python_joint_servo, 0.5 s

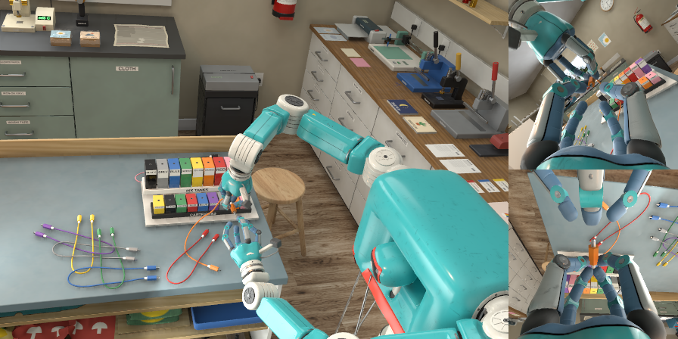R joints 77 72 -63 110 88 -105 94, 434 -350 241, 2 -26 -97, 76 -62 18, 9, tips 0 -14 122, 15 0 122, 0 8 120, -8 0 120. L joints 66 -3 -78 56 -140 -30 -66, 427 -280 216, 8 -96 26, -100 -9 0, 30, tips 0 22 123, 22 0 123, 0 -22 123, -22 0 123. Torso joints 515. Base. Camera 740 727 1123, -26 -78 -56, -96 23 12
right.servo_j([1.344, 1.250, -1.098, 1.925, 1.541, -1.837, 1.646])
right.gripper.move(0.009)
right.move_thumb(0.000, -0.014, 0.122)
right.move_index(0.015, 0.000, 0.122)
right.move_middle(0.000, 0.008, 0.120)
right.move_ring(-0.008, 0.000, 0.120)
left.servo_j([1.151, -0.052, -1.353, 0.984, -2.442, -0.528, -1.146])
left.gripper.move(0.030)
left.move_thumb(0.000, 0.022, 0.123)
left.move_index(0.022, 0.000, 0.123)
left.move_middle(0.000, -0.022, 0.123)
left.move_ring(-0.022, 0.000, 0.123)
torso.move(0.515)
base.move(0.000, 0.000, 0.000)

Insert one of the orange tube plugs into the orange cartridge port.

right.servo_j([1.462, 1.171, -1.252, 1.956, 1.558, -1.802, 1.777])
right.gripper.move(0.000)
right.move_thumb(0.000, -0.005, 0.117)
right.move_index(0.000, 0.000, 0.115)
right.move_middle(0.000, -0.001, 0.114)
right.move_ring(0.001, 0.000, 0.114)
left.servo_j([1.160, -0.056, -1.368, 0.961, -2.446, -0.551, -1.124])
left.gripper.move(0.031)
torso.move(0.517)
